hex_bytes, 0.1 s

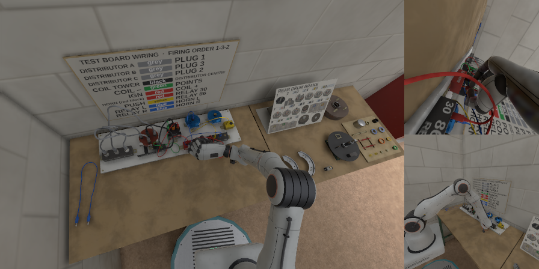R 53 911 410, -57 31 76, -81 -6 -58, 0, tips 25 52 155, 27 77 158, 9 65 89, -14 62 79, -31 60 72. Base. Camera 989, 10 89 44, 99 -11 0

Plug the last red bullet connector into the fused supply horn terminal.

7EA8077F2800800800FFF800800800800800800800800800800800800800800800800800800
